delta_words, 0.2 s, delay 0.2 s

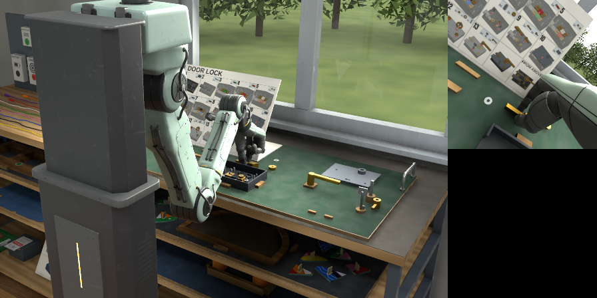R 87 703 1667, 0 100 1, 56 -1 83, 0, tips 19 41 149, 22 68 151, 8 52 90, -13 48 79. Base. Camera 735, 0 37 93, 100 -1 0

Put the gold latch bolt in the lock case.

R up 2 tipaway 0 close 1t504533486i505471485m500500494r500500496 B500500500
